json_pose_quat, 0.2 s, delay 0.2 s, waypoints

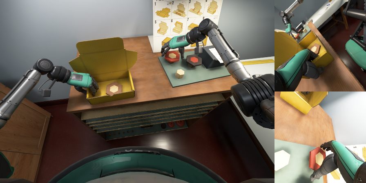R 638 -205 889, 20 -6 -98, 28 96 0, 96, tips 15 -11 123, 21 104 125, 4 105 125, -12 105 122, -28 104 103. L 407 235 846, 1 -4 -100, -13 99 -4, 3, tips 16 -39 123, 22 -57 125, 3 -56 123, -12 -56 120, -27 -57 109. Base. Head 0 54. Camera 96 0 1358, 53 0 -85, 0 -100 0
{"right": {"position": [0.638, -0.205, 0.889], "rotation": [0.104, 0.140, 0.985, -0.017], "gripper": 0.096, "thumb": [0.015, -0.011, 0.123], "index": [0.021, 0.104, 0.125], "middle": [0.004, 0.105, 0.125], "ring": [-0.012, 0.105, 0.122], "little": [-0.028, 0.104, 0.103]}, "left": {"position": [0.407, 0.235, 0.846], "rotation": [0.004, -0.064, 0.998, -0.022], "gripper": 0.003, "thumb": [0.016, -0.039, 0.123], "index": [0.022, -0.057, 0.125], "middle": [0.003, -0.056, 0.123], "ring": [-0.012, -0.056, 0.120], "little": [-0.027, -0.057, 0.109]}, "base": [0.000, 0.000, 0.000], "head": [0.000, 0.949]}

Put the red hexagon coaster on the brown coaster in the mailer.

{"right": {"gripper": 0.090, "thumb": [0.015, -0.006, 0.124], "index": [0.021, 0.097, 0.126], "middle": [0.004, 0.100, 0.125], "ring": [-0.012, 0.100, 0.122], "little": [-0.028, 0.100, 0.105]}, "left": {"position": [0.408, 0.236, 0.845], "rotation": [0.003, -0.065, 0.998, -0.018], "gripper": 0.000, "thumb": [0.021, -0.073, 0.103], "index": [0.019, -0.034, 0.114], "middle": [0.004, -0.047, 0.118], "ring": [-0.012, -0.053, 0.120], "little": [-0.027, -0.058, 0.109]}}
